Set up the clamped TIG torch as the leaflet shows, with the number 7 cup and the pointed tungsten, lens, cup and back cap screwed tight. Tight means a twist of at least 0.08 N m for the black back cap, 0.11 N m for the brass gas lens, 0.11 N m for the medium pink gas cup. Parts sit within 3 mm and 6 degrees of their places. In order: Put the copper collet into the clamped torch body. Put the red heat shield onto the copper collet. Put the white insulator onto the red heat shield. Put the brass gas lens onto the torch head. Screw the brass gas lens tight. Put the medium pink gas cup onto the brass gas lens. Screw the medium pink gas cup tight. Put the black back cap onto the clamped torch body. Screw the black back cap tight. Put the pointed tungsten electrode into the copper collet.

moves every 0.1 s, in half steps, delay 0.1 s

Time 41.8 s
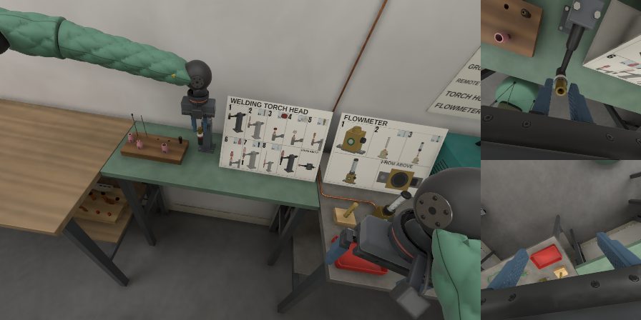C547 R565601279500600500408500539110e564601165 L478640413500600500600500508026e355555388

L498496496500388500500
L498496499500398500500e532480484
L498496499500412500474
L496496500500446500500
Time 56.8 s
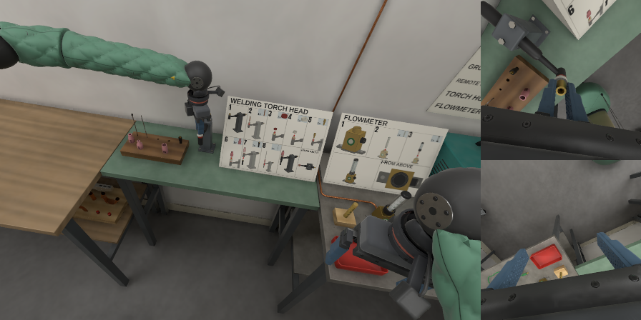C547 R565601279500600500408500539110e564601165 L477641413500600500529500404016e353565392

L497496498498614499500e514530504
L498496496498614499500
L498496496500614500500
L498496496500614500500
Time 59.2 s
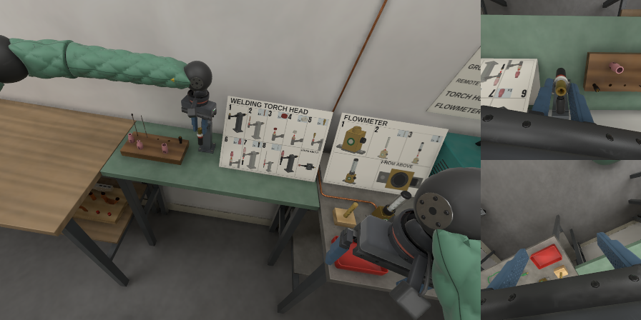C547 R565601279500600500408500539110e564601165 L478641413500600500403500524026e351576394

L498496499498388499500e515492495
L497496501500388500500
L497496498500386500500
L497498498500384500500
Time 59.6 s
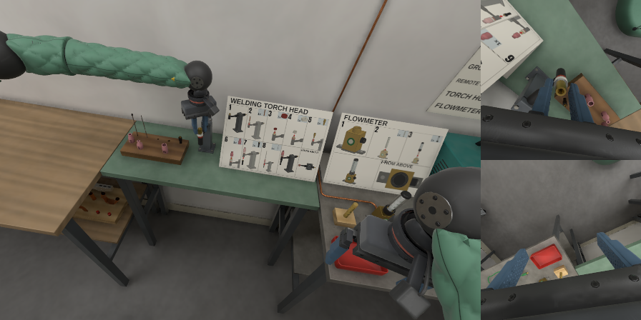C547 R565601279500600500408500539110e564600165 L478641413500600500416500445026e352573394

L496498500500384500500e517490494
L498496499500388500500
L497494498500388500500
L497496498501386498500e520486493
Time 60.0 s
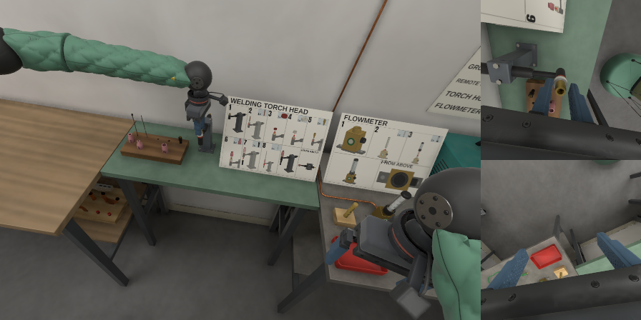C547 R565601279500600500408500539110e564601165 L478641412500600499485499401026e352570393

L497496498500386500500
L497496498500386500500
L498498499500386500500
L498498499500386500500e522484490
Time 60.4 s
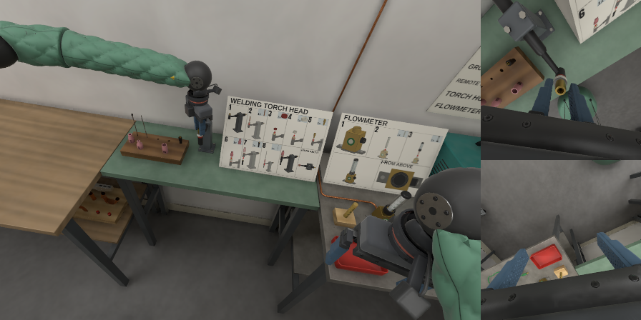C547 R565601279500600500408500539110e564601165 L478641412500600500571500430026e353564391

L498496499500386500500
L497494498500386500500
L496496500500386500500
L496496500500386500500e526480487
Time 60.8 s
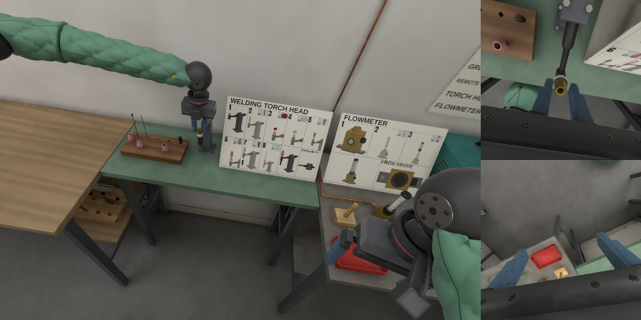C547 R565601279500600500408500539110e564601165 L478641412500600500600500506026e354558389

L496498500500386500500
L497496498500388500500
L499496497500396500500
L498496499500410500474
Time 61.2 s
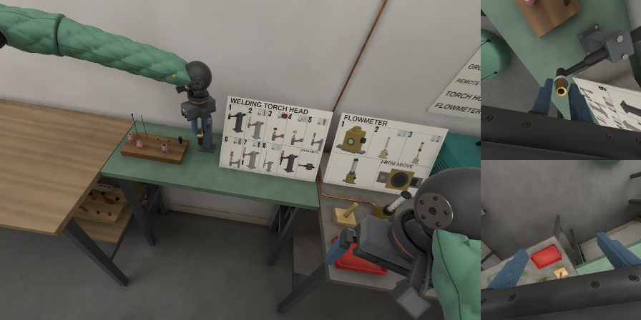C547 R565601279500600500408500539110e564601165 L477641412500600500571500570026e356553387

L498496499500442500500
L496496500500476500500
hold
hold
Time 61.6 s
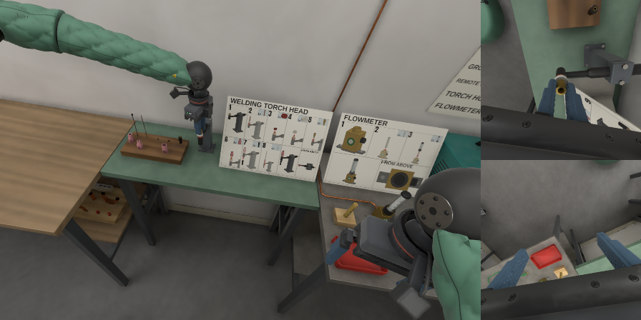C547 R565601279500600500408500539110e564601166 L478641413500600500543500590016e358550386

hold
L497498498500534500500
L497498498500570500500e511530509
L496498500500594500500
L496498500500608500500
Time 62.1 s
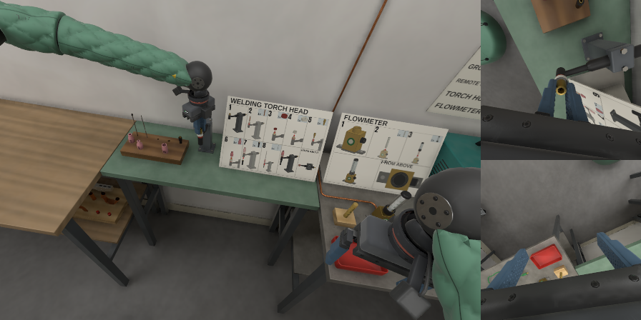C547 R565600279500600500408500539110e564600165 L478641412500600500570500571016e357551387

L496498500500612500500
L496498500500614500500
L496498500500616500500e511538509
L498498499500614500500
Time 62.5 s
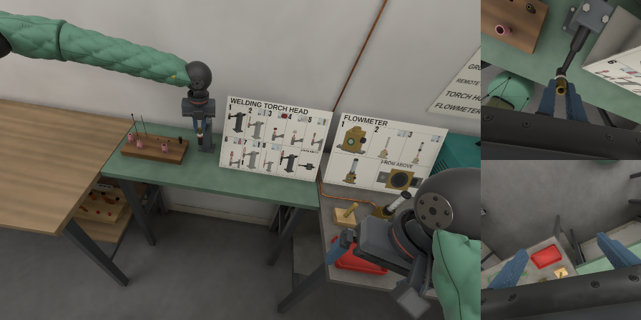C547 R565601279500600500408500539110e564600165 L478641412500600500600500497016e354558389

L498498499500614500500
L498498499500616500500
L498498499500612500500
L498498499501614498500e513534505
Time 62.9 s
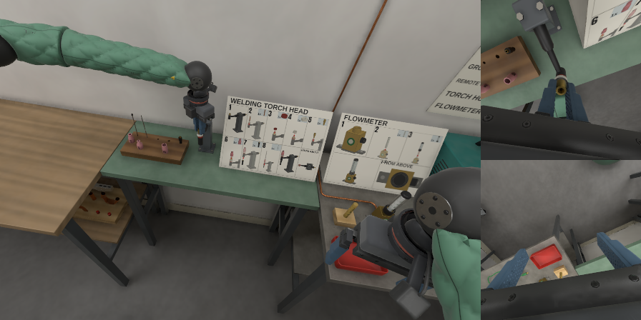C547 R565601279500600500408500539110e564600165 L477641413500600500557500418016e353565392

L498498499501614498500
L498498499500616500500
L499498497500614500500e515526502
L499498497500612500500
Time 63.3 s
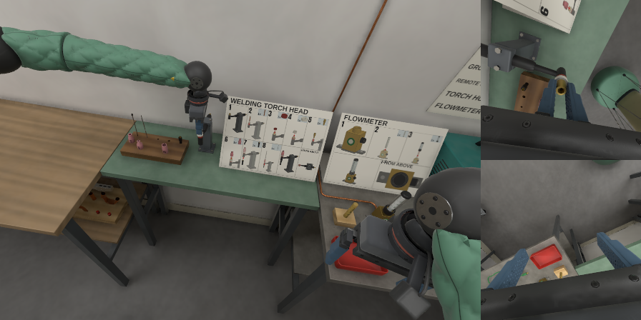C547 R565601279500600500408500539110e564601165 L477641413500600500478500403016e352569393

L499498497498616499500
L499498497498614499500
L498498496498612499500
L498498496500614500500e513524501
